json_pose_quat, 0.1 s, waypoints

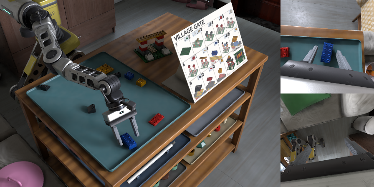R 281 -370 887, 0 0 -100, 0 -100 0, 110. L 140 888 816, 8 50 -86, 99 -17 0, 62. Base. Camera 606 1448 1691, -51 -54 -67, -71 70 -2
{"right": {"position": [0.281, -0.370, 0.887], "rotation": [0.000, -1.000, 0.000, 0.000], "gripper": 0.110}, "left": {"position": [0.140, 0.888, 0.816], "rotation": [0.169, -0.739, -0.622, -0.199], "gripper": 0.062}, "base": [0.000, 0.000, 0.000]}

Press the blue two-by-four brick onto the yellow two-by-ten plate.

{"right": {"position": [0.281, -0.370, 0.888]}, "left": {"position": [0.140, 0.888, 0.807], "rotation": [0.166, -0.737, -0.625, -0.198]}}
